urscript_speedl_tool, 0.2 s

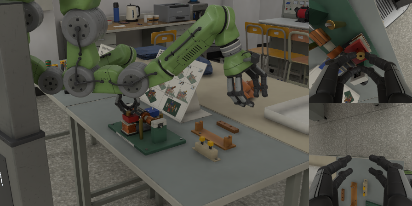R 285 366 1042, 43 90 -8, -78 32 -54, 41, tips 19 -29 147, 18 29 147, -18 29 147, -18 -29 147. L -123 572 1505, 1 99 16, -100 0 5, 15, tips 18 15 147, 18 -16 147, -18 -5 143, -18 7 143. Base. Camera 1488, -1 34 94, 100 2 0

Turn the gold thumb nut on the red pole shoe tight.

speedl(in_tool([0.000, 0.000, 0.000, 0.00, 0.00, 0.00]), a=5) # right
rq_move(171) # right
set_thumb([0.000, 0.000, 0.000]) # right
set_index([0.000, 0.000, 0.000]) # right
set_middle([0.000, 0.000, 0.000]) # right
set_ring([0.000, 0.000, 0.000]) # right
speedl(in_tool([0.008, -0.037, -0.002, 0.35, 0.00, 2.20]), a=5) # left
rq_move(254) # left
set_thumb([0.000, 0.000, 0.000]) # left
set_index([0.000, 0.000, 0.000]) # left
set_middle([0.000, 0.000, 0.000]) # left
set_ring([0.000, 0.000, 0.000]) # left
set_base([0.000, 0.000, 0.00])
